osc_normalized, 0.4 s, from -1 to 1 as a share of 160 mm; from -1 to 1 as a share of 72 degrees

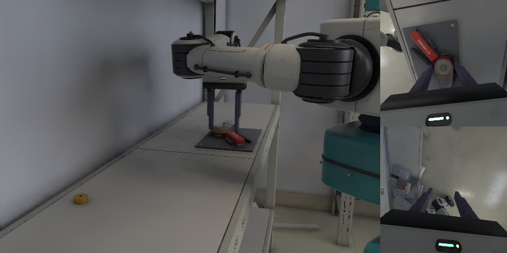R 344 -409 97, 0 0 -100, -75 -66 0, 71. L 532 52 38, 0 0 -100, 77 64 0, 69. Base. Camera -338 763 303, 81 -54 -23, -56 -83 0

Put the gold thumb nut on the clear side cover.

[0.000, 0.000, 0.000, 0.000, 0.000, 0.000, -0.12, -0.005, 0.018, 0.080, 0.000, 0.000, 0.000, -0.09, 0.000, 0.000, 0.000]
